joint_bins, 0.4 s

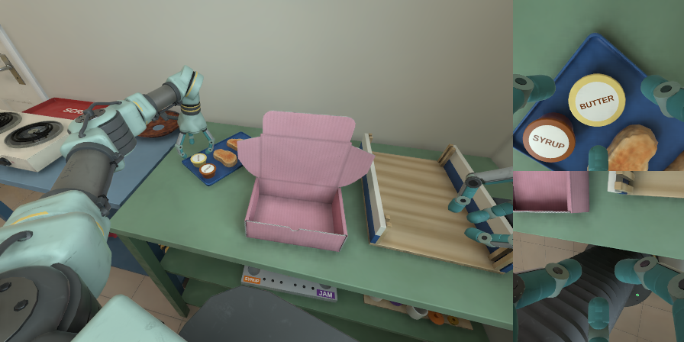R joints 103 52 -81 111 -94 97 -44, 446 -164 250, 3 44 -90, -25 -87 -44, 31, tips 0 -24 147, 20 12 147, -20 12 147. L joints 82 52 -76 55 -144 117 14, 561 535 72, -3 11 -99, 62 79 7, 76, tips 0 46 147, 40 -23 146, -40 -23 146. Torso joints 400. Base. Head 28 42. Camera 100 40 542, 65 35 -67, 47 -88 0

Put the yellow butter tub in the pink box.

128 128 128 128 128 128 128 57 128 128 128 128 128 128 128 128 128 114 123 132 123 131 115 136 136 128 128 128 128 128 128 128 128 128 128 128 128 128 128 128
